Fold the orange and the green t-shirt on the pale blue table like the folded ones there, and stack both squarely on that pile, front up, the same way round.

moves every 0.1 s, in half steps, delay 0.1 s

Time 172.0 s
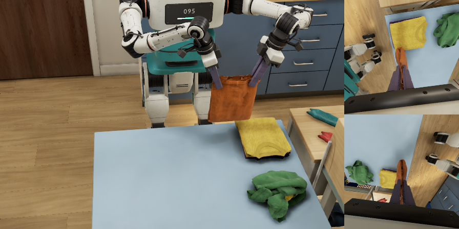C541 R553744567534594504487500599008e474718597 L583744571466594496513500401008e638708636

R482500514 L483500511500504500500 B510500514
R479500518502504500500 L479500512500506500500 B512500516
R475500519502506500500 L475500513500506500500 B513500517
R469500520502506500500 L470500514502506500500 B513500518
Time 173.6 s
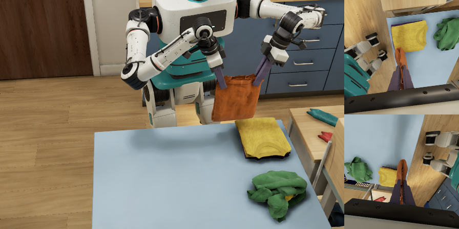C541 R556744567534594506485500599008e476729561 L587744572466594495515500401008e649706634

R468500513502506500500 L470500505500508500500e489496487 B510500514
R473500508500506500500 L475500502500506500500 B508500512
R476500507500506500500 L477500501500504500500 B506500509
R480500508502504500500 L479498501500504500500 B505500507
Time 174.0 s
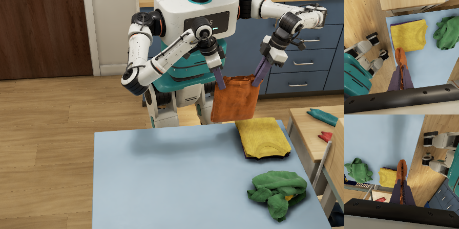C541 R555744566534594505486500599008e476730555 L586744571466594495514500401008e650705632

R485500503502504500500 L484498498500504500500 B504500504
R487500501 L488500497
R486500507500502500500 L488500506500502500500
R489498512 L490500510 B502500499
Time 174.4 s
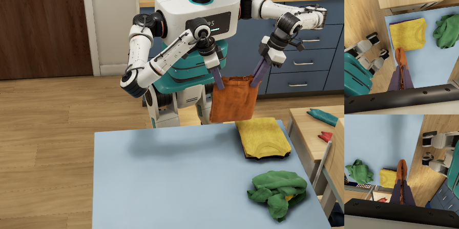C541 R554744566534594505487499599008e475730553 L584744570466594495513500401008e649705630

R495498511 L494500509 B504500498
R498500510 L498502510 B506500496
R497500514 L499500514 B508500495
R496500518 L497498520 B510500494
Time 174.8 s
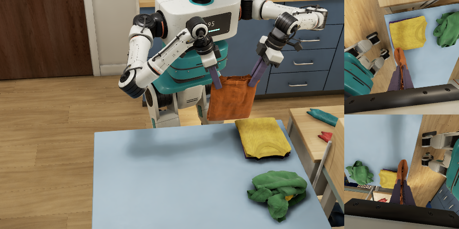C541 R552744567534594504488500599008e474731552 L582744570466594496512500401008e650705628

R497500520502498500500 L499500522 B511500494
R499500522 L499500524502498500500 B512500493
R500500527502496500500 L498500528 B513500492
R500500529500496500500 L497500530500496500500 B514500491
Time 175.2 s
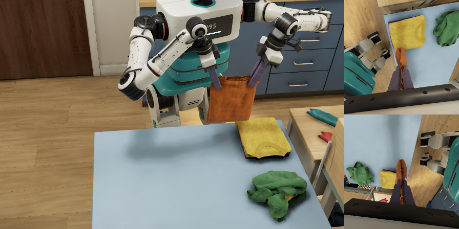C541 R551744566534594504490499599008e474731549 L582744570466594496511500401008e653705624

R500500529 L499500533 B515500491
R500500529502496500500 L501500533502498500500 B516500491
R500500529 L501500533502496500500e514492522 B516500491
R499500531502496500500 L501500533 B516500490
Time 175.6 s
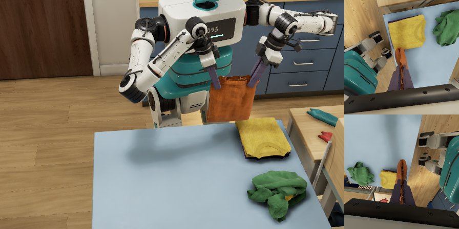C541 R551744566534594504490500599008e475730544 L582744570466594496510500401008e658706619

R501500533500496500500 L500498537500496500500 B515500490
R501500531500496500500 L498500534 B515500491
R502500529502496500500 L501500531502498500500 B515499491
R502500525502496500500 L502500529502496500500 B514499491
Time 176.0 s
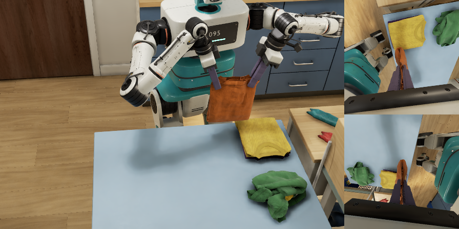C541 R551744566535594504490500599008e477730539 L582744569466594496510499401008e662705614

R501500523 L502500529 B513500492
R502500525500496500500 L502500529500498500500 B512500493
R505500522 L504500526500496500500 B510500494
R502500517502498500500 L504500519 B508500495
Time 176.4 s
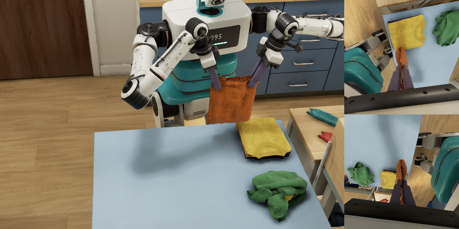C541 R552744566534594504490500599008e478729535 L582744569466594496510500401008e665705608

R501500515502498500500 L502498517502498500500 B507500496
R503500513500498500500 L501498513 B506500496
R503500507500498500500 L502500509500498500500 B504500497
R502500502
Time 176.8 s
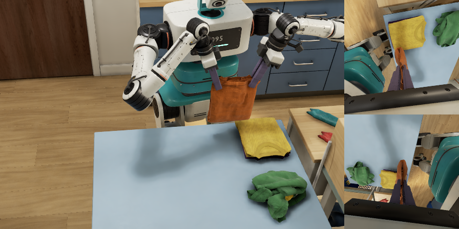C541 R552744566534594504489500599008e480728532 L583744569466594497511500401008e667705606

R502498502502498500500 L501500504
R503500503 L502500502
R502500500 L502500500
hold
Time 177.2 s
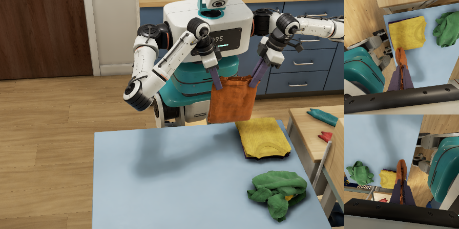C541 R553744566534594505488499599008e480728532 L583744569466594496511500401008e668705606

hold
hold
hold
hold
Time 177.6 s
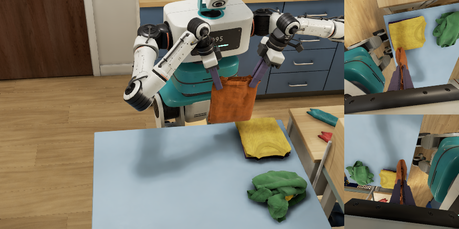C541 R553744566534594505488499599008e480728532 L583744569466594496511500401008e668705606

hold
hold
hold
hold
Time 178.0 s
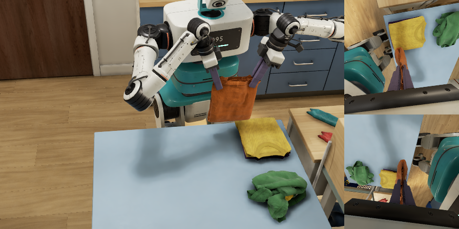C541 R553744566534594505488499599008e480728532 L583744569466594496511500401008e668705606

hold
hold
R523500507502500500500e511486496 L521500507502500500500
R544500514504500501500e524468495 L542500514504500501500
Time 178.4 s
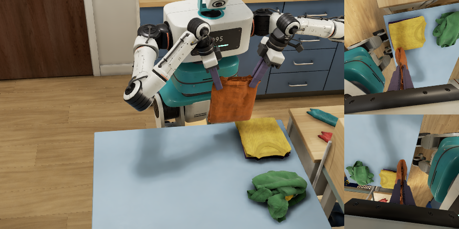C541 R553744566534594505488499599008e480728532 L583744569466594496511500401008e668705606

R552498516504500501500e524462495 L552500516504500501500
R548500515504500499500e521462499 L548500515506500501500
R544500514506500499500e521466499 L544500514506500499500
R542500514506500499500e520470501 L542500514504500499500
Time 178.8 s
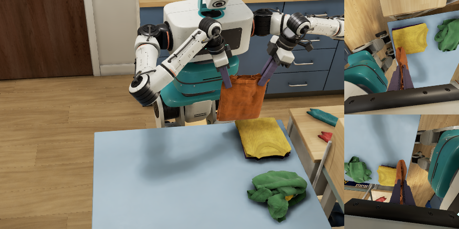C541 R563744569533594507488497599008e486720531 L593744573465594499511503401008e673708615

R540500515504500499500e524478501 L540502515504500499500
R536498514504500499500 L536500514504500499500
R534500514504500499500 L532500511504500499500
R530504511504500499500 L530504511504500501500
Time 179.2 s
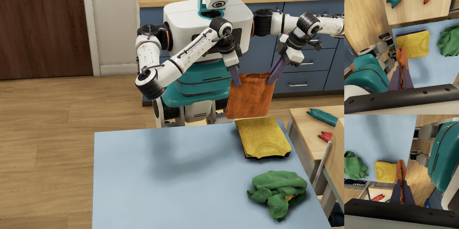C541 R571744572533594510488493599008e492715531 L602744576465594502511506401008e675710622

R528506511504500499500 L528508511504500501500
R528508513504500499500 L526510512504500499500
R526512512504500501500 L526512512504500499500
R524514512504500501500 L524514512504500501500
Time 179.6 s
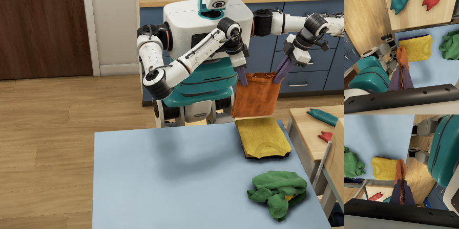C541 R578745575533593513488491599008e497715532 L608745578465594505511509401008e677712627

R520516511504500499500 L522516511504500501500
R516514510504500499500 L518514510504500499500
R509508506 L509508504
hold
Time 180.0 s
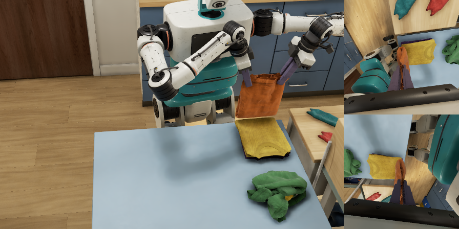C541 R583748577533593515488488599008e501717533 L613748581465593507511512401008e678714632

R500500500 L500500500
hold
hold
hold
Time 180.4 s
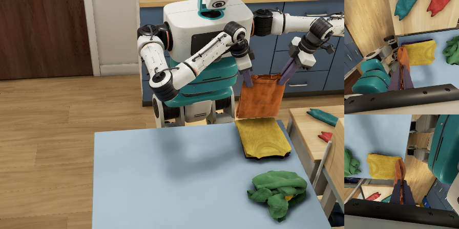C541 R583749577533593515488488599008e502718533 L613749581465593508511512401008e678714632

hold
L500500502
hold
hold
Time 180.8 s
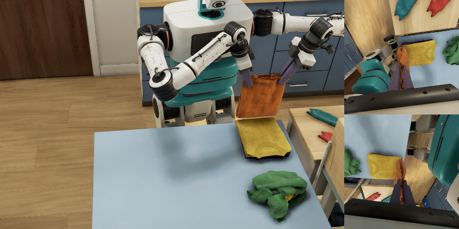C541 R583749577533593515488488599008e502718533 L613749581465593508511512401008e678714632

hold
hold
R500508500 L500506500
R498514500 L498514498
R498518498 L498518498
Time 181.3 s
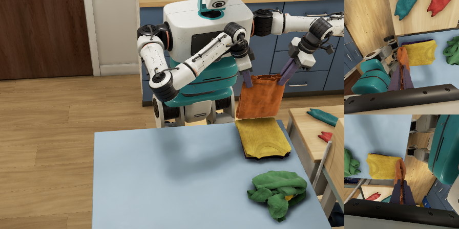C541 R583750577533593515488488599008e502718533 L613750581465593508511512401008e678714632

R499518496 L499516496
R501516488502500500500 L501516488
R503516480 L502518482502500500500
R502518474504500501500 L502518474e497496485
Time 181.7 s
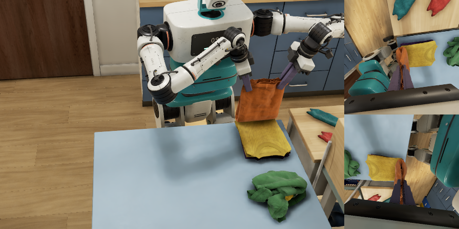C541 R583754575533593516488488599008e500721532 L613754579465593508511512401008e678715632

R503518470 L503516470502500500500e496496481
R502516472 L503516470e497506479
R504516474 L502518474e496508481
R504520474 L504520474
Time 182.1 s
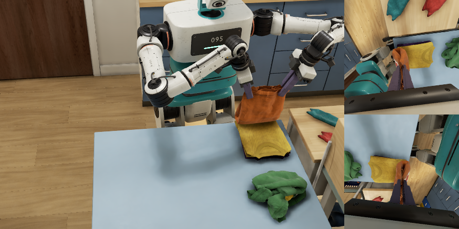C541 R584757569533593517488486598008e497724532 L613757573465593509511514402008e677716627

R502520474 L504520474
R502520474 L502520474
R503522476 L501522476
R504524474 L504524474
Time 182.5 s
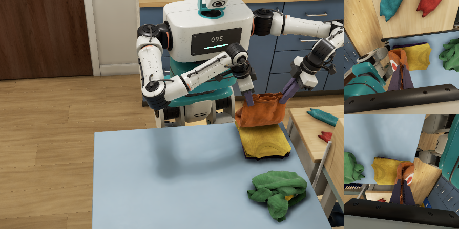C541 R584762564532593517488486598008e495726532 L614762567465593509511514402008e676717624

R502526472 L504526472
R502528472 L502528472
R502530472 L502530472
R504532472 L504532472
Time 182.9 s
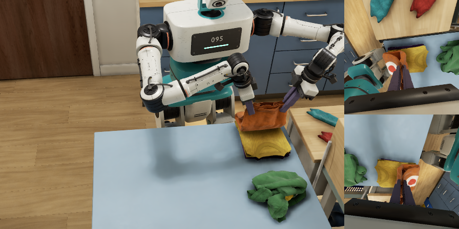C541 R585768557532593517488486598008e494730532 L615768561465593509511514402008e675719620

R504532474500502500500 L504532474
R502520484 L502520482
hold
hold
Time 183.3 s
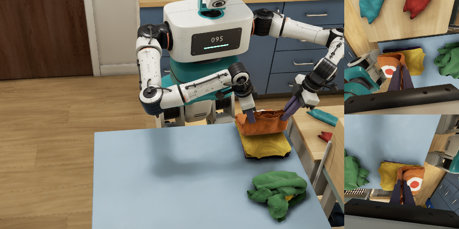C541 R586773553533593517489486598008e492733533 L615773557465593509511514402008e674722616

hold
hold
hold
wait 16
R501510486 L503510488
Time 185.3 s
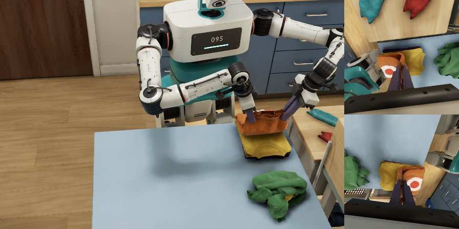C541 R586773553533593517489486598008e492733533 L615773557465593509511514402008e674722616

R502520472 L504520474
R503524470 L503524468
R504524472 L502524472
R503522476 L503522478
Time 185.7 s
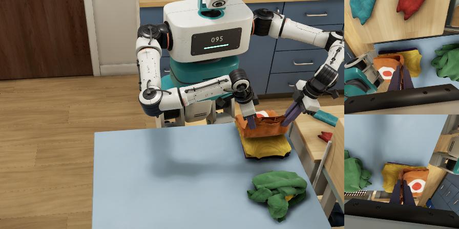C541 R586778548532593517489486598008e492734533 L616777551465593509511514402008e673723613

R503520480 L503520478
R500520482 L503520480e494500488
R502520484 L502520484498498500500
R502518484498500500500 L501518486
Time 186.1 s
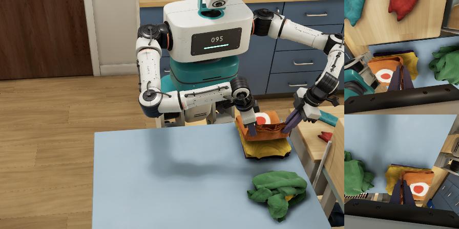C541 R587782543532593517489486598008e492736533 L617782547465593509511514402008e671725610

R503518486 L503518486498500500500
R500518490 L503518488
R502516492 L500516492498500500500
R501508494498500500500 L501510496
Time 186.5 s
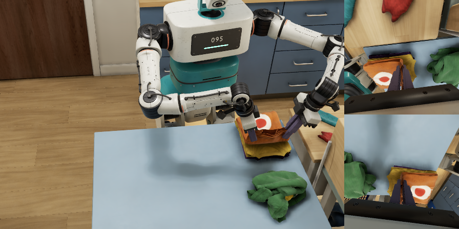C541 R587786541533593516489487599008e492738534 L617786544465593508512512401008e670726608

R500502498 L500502498
hold
hold
L500500500
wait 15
R501500494498500500510 L502500492498500500509
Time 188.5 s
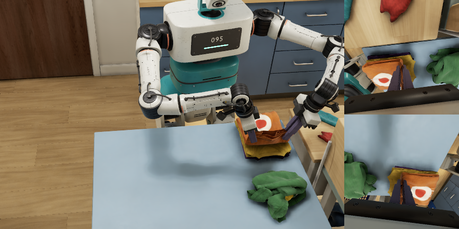C541 R587787540533593515489488599008e491739534 L617787544465593507512512401008e670726608

R501500486498500500525 L501500486496500499525
R502500482496500499500 L502498484496500501500
R502498484496500499534 L502498484496500501536
R501498486496500501500 L501498486496500499500
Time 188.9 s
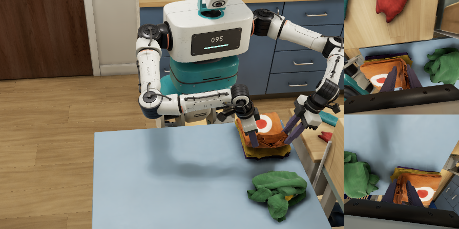C541 R588787537533593513488491599043e491738534 L618786541465593505512509401043e670726607

R501498488496500501500 L501498486496500499500
R502496490494500499500 L501496488494500499500
R502494490494500499500 L502494490494500499500
R500492490496500499500 L502492492496500499500
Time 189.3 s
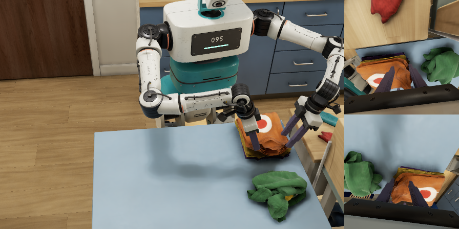C541 R588786535534594509488494599050e492737534 L618786538466594501512506401050e669726607

R500494490496500499500 L502494490496500499500
R501496486494500501500 L501496486494500499500
R502498484491500502500 L500498482492500498500
R503500478489500502500 L503500478490500498500
